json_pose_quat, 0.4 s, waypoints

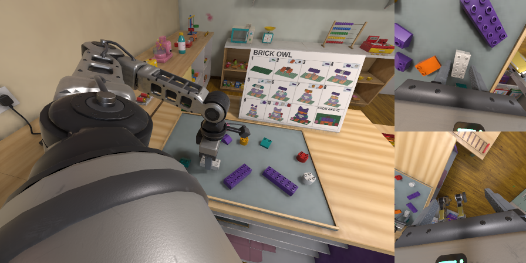R 496 -220 339, 0 0 -100, 0 -100 0, 110. L 275 321 35, 0 0 -100, -74 -67 0, 44. Base. Head 60 43. Camera 81 72 455, 36 63 -68, 87 -50 0
{"right": {"position": [0.496, -0.220, 0.339], "rotation": [0.000, -1.000, 0.000, 0.000], "gripper": 0.110}, "left": {"position": [0.275, 0.321, 0.035], "rotation": [0.002, 0.915, -0.404, -0.001], "gripper": 0.044}, "base": [0.000, 0.000, 0.000], "head": [1.049, 0.750]}

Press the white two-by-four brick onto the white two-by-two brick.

{"left": {"position": [0.275, 0.321, 0.027], "rotation": [0.001, 0.915, -0.404, 0.000]}}
